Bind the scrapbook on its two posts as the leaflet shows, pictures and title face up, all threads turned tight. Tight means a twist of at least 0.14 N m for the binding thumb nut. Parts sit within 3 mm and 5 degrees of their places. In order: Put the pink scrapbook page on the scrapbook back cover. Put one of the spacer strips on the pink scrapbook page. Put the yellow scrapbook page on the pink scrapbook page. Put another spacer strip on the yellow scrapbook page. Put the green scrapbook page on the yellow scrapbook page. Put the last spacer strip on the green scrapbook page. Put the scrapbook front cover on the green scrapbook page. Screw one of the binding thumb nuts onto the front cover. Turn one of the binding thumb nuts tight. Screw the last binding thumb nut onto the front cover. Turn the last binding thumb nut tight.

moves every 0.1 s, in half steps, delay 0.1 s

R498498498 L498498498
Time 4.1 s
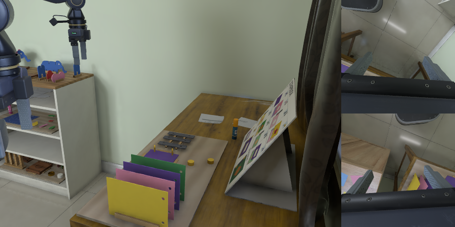C520 R428560372500600500494500600110e360472347 L411554540500600500494500600110e344473506

B501502498
R498500500 L498498500 B503509494
B507518489
B511527484
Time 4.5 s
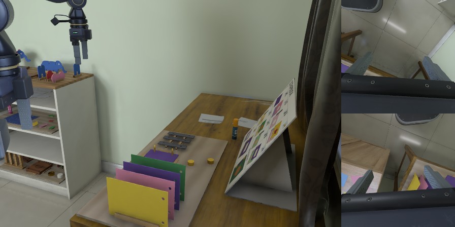C520 R428560373500600500495500600110e360472348 L413553541500600500495500600110e345473507

B514535479
B517544473
B520550469
B522555465
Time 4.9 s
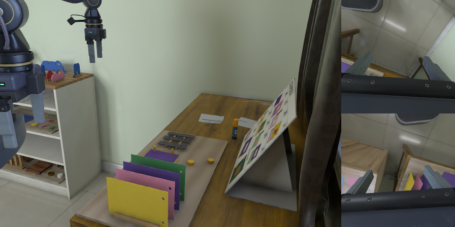C520 R430560383500600500502500600110e361472361 L427553552500600500502500600110e355473521

B524558463
B526562461
B527565459
B527565459
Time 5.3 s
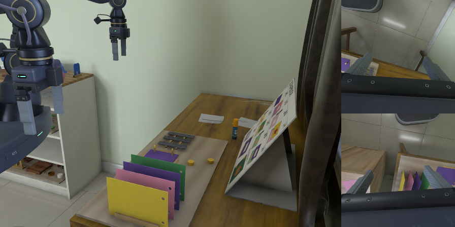C520 R435560398500600500513500599110e363472383 L450553566500600500513500599110e375473542

B526564460
B526563461
B524558464
B522554465
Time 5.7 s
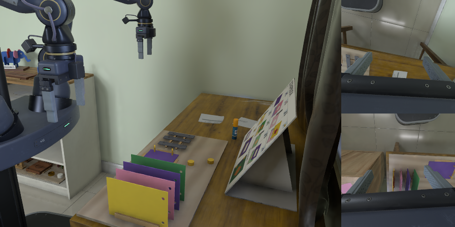C520 R442560414500600500524500597110e368472407 L476554578500600500525500597110e399473564

B519548470
B517542474
B514534478
B510525484
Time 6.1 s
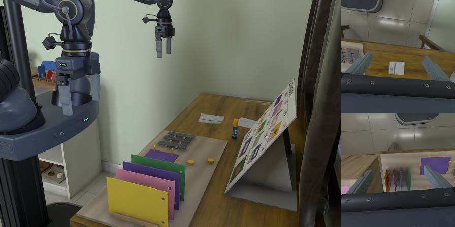C520 R447560424500600500533500594110e374472425 L496554585499600500533500594110e419473578

B506516490
B503508495
hold
hold
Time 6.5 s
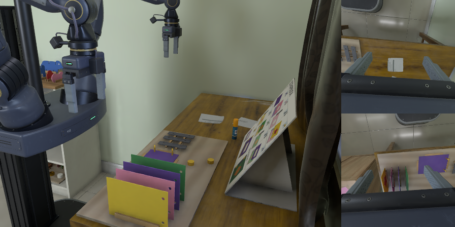C520 R449560427500600500535500594110e376472431 L502553587500600500535500594110e427473583

hold
hold
hold
hold
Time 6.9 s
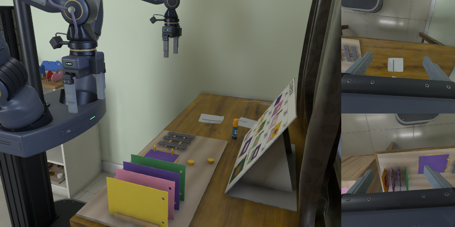C520 R449560427500600500535500594110e377472431 L502553586500600500535500594110e427473583

R500496496498500496460 L497498488500500500460
R501492492497500490460 L496500472500500500460
R503486484495500482460 L495500448500500500460
R504480476490502477500 L493500426
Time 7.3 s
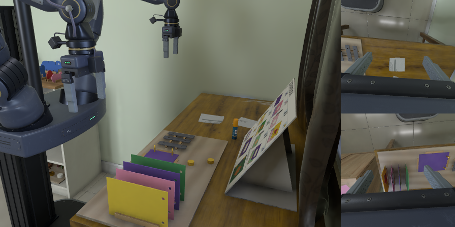C520 R450559425505600498535500594110e375472432 L502554583499600500535500594103e427473583

R506476472488502471460 L492500410500502500460
R510474469488502467460 L492502400500502500460
R510472467486502467460 L491502398500500500469
R510470467486502465466 L491502398
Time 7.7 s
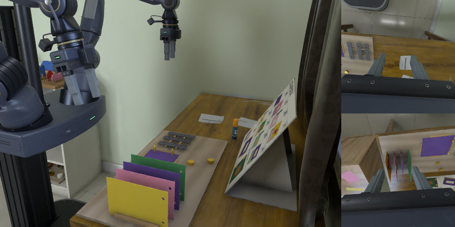C520 R452554419526596490537500593053e364472434 L501554563500600501536500593046e428473582

R508470467486502465500 L491500396498502500500
R508470467488500465500 L489500396
R508472471488500469500 L491502396
R506474476488502473500 L491502396
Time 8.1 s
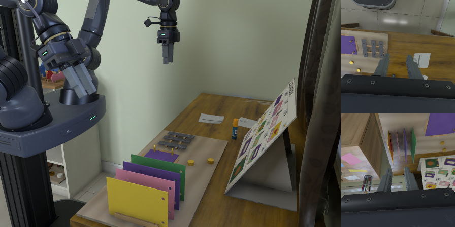C520 R454548412549585481537500593026e353473437 L499555541499600500536500593036e434474580

R503480484493502480500 L491502394
R501488490495500486500 L493502398
R500494494 L494502400500502498500
L491502396
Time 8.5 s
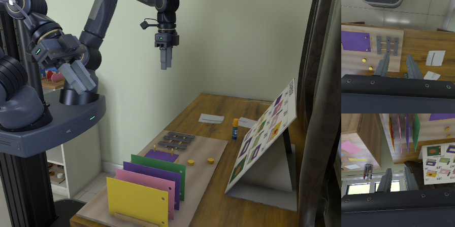C520 R455545409560577476538500593026e348474440 L498555519499600500536500593036e443476573

L491500398
R498498502 L491500398
L491502396
L492502400
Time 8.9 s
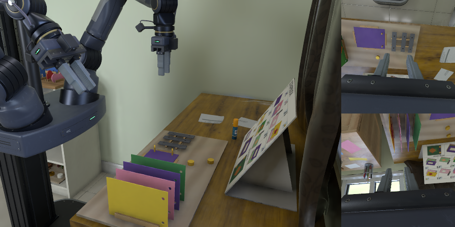C520 R455545409560577476538500593026e348474440 L496556496500600501537499593036e453478561

L492502410498502500500e534524440
L493502418
L494500442
L496498464
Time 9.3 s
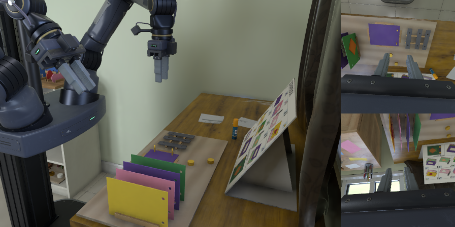C520 R455545409559577476538500593026e348474440 L495556478499600500538500592036e460483548

L499498484
hold
L498500502
hold
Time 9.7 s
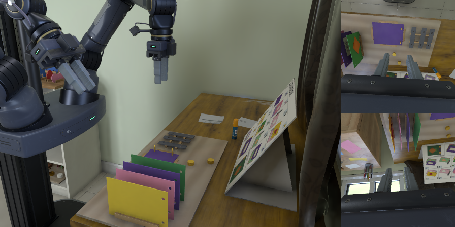C520 R455545409560577476538500593026e348474440 L495556474500600500538500593036e461485544

hold
hold
R498498502 L498498504
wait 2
L498498502
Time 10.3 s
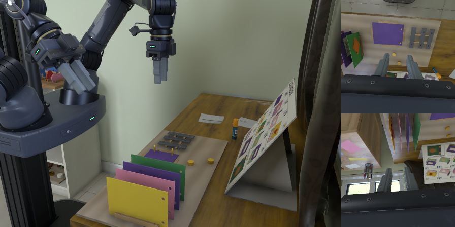C520 R455545409559577476538500593026e348474440 L495556474500600500538500593036e461484544

R498498502
hold
R498502502 L498502502
R498510502e500510500 L498510502e502512500
R498522502e500526500 L498522502e502526500
R498534502e500538500 L498536502e500538500
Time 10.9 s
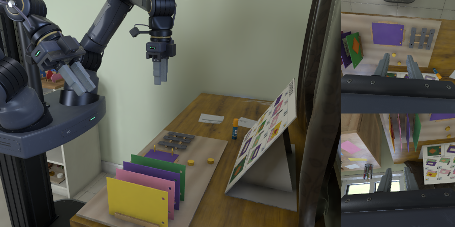C520 R455546409559577476538500593026e348475440 L494558475500600500538500592036e461485544

R498546502e502542500 L500546502e500544498
R498552502e504542500 L498552502e502546498
R500550502e504542498 L498550500e502546498
R500544502e502542498 L498544502e502544500
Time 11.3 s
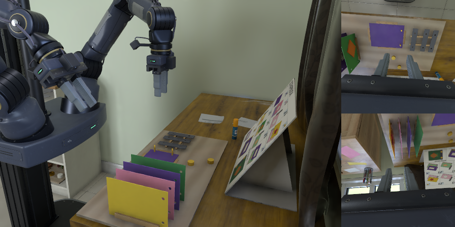C520 R455557409559577476538500593026e348483440 L494568474500600500538500592036e461494544

R498540502e500542500 L498540502e500542500
R498540502e500542500 L498540502e500542500
R498540502e500542500 L498540502e500542500
R498540502e500542500 L500540502e502544500
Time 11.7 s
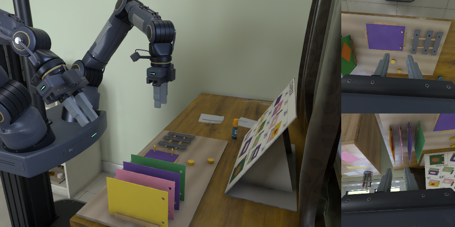C520 R455566409560577476538500593026e348493440 L494578474500600500538500593036e461503544

R498540502e500542500 L500540502e500544500
R498540502e502542500 L498540502e500542500
R498540502e502542500 L498540502e500542500
R498538502e500542500 L498538502e500542500
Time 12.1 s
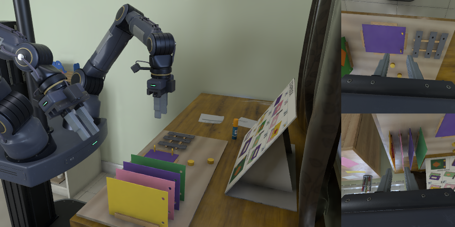C520 R455575409559577476538500593026e348502440 L494587475500600500538500592036e461512544

R500538502e500542500 L498538500e500542498
R498536502e500544500 L498536500e500544500
R498524500e496542500 L500526502e498538500
R498512502e496526500 L500514502e498524500
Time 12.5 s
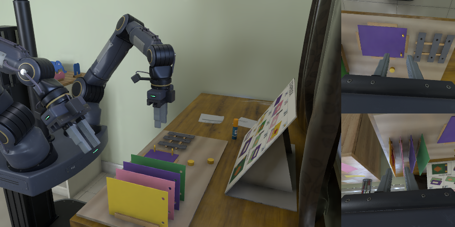C520 R455583409559577476538500593026e348511440 L494595474500600500538500592036e461521544

Le500508500
hold
hold
L498500502
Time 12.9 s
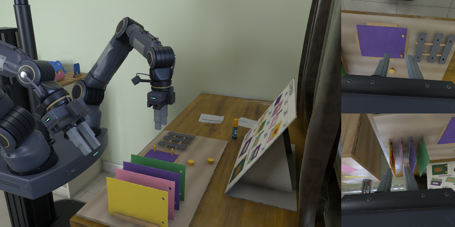C520 R455584409560577476538500593026e347514440 L494596474500600500538500593036e461524544

hold
R502502500
R508506499
R516512499
R526518498
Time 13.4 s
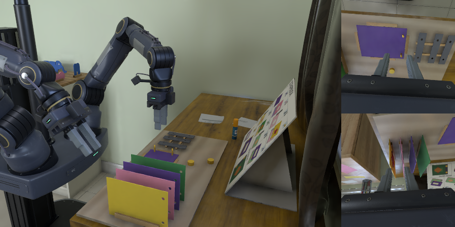C520 R456585409559577476538500593026e349514440 L494596475500600500538500593036e461524544

R534524498500498500500
R540530495
R540532493
R538534494
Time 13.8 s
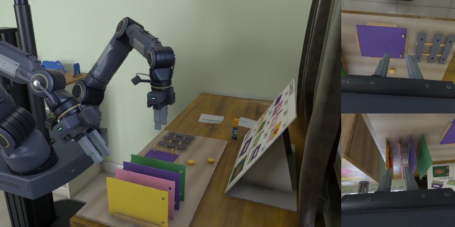C520 R463590408559577476537500593026e358512436 L494596475500600500538500593036e461524544

R532534494
R528532492500498498500
R522526493
R516522495
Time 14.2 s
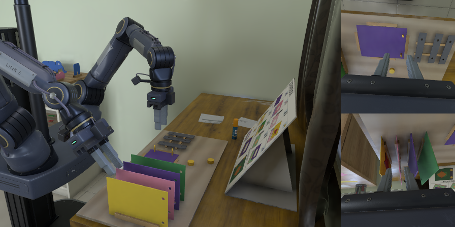C520 R470598406560577477536500593026e369512432 L494596475500600500538500593036e461524544

R512514495
R508508497
hold
R500500502
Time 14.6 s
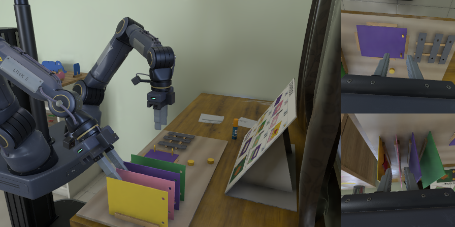C520 R473601405560577477536500593026e374512431 L494596475500600500538500593036e461524544

hold
hold
R498498502500500500474
hold
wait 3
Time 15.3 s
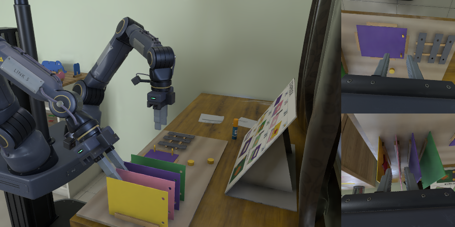C520 R473601405560577477536500593026e375512430 L494596475500600500538500593036e461524544

hold
hold
hold
R498494500 L500496500498498496500
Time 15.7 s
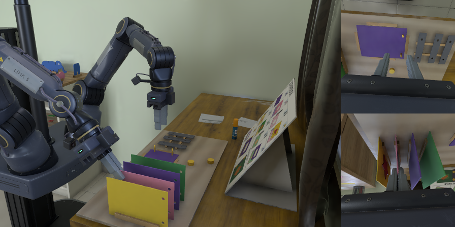C520 R473601405560577477536500593001e375512430 L494596475500600500538500593036e461524544

R498484500 L500494500494496492500
R498468500 L500488498489494487500
R498450500 L502484498483492483500
R498428500 L502480496479490479500
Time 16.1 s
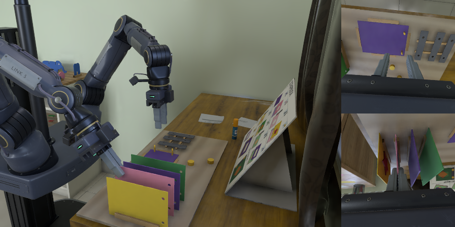C520 R473597405560577477536499593001e373512431 L495594474507600494535503594036e459522546

R500414502 L502478498477490477500
R500400502 L496478494472490476500
R500400504 L492480495471492478500
R501414508506498500500 L488480495469492480500
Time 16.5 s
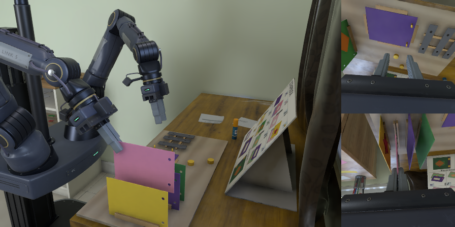C520 R473579405560577477536500593001e365512434 L495590473524594477530515594036e451517555

R503434512512496501500 L486482495469494484500
R503462516520492501500 L484482493467494486500
R506482524528488502500 L482482493465496488500
R506496528532488502500 L478480493465496490500
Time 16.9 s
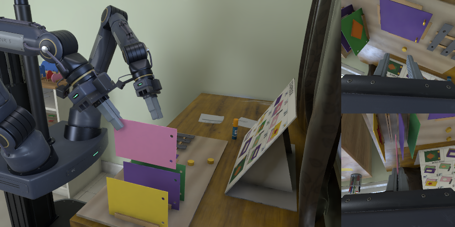C520 R474567407560579489532489594001e363512434 L492587471536583458528534590036e443513563

R508502530534486500500 L478480493465496492500
R506506530534486500500 L478480493464498496500
R506506530534486502500 L478480493464500498500
R506504530534486502500 L478482495464500500500
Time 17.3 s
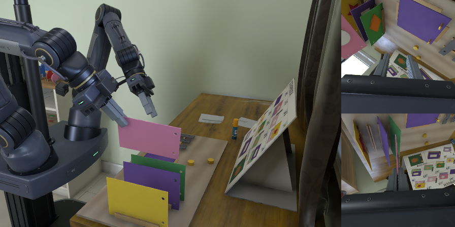C520 R476568414559579515523466591001e367512433 L487583469540568438528555579036e435512570

R504502530536486502500 L476482494462500502500
R504502530536486502500 L474480494462502506500
R504502530534486502500 L474480494464504508500
R504502530534486502500 L476482496464504508500e490498507
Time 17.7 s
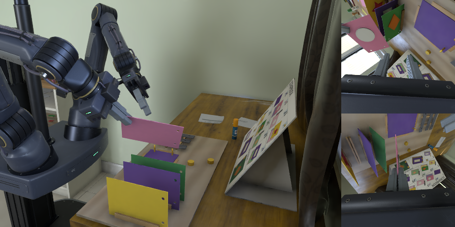C520 R477568420555573541514444581001e374512430 L482579468538550422526575561036e430511575

R504502528534486502500 L476482496467504510500
R504500528536486502500 L474480494467506512500
R504500528536486500500 L476482498467506514500
R504500528534486500500 L474482498467508516500
